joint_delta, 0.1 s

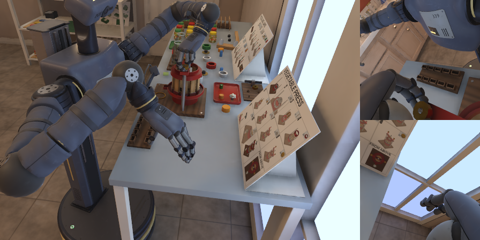R joints 98 61 -63 120 79 -98 55, 478 -248 203, 0 0 -100, 100 0 0, 96, tips 15 -12 123, 21 106 124, 4 106 125, -13 107 122, -28 104 102. L joints 140 59 -113 109 154 -85 -64, 354 194 230, 0 -1 -100, 41 91 -1, 20, tips 15 -30 124, 24 -65 125, 5 -65 125, -10 -40 62, -21 -39 57. Torso joints 577. Base. Camera 684 -750 689, -27 76 -59, 93 37 4

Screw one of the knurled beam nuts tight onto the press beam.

L493494506493504489484485t502482494i498512497m501510496r500500497l501499498 B500500500
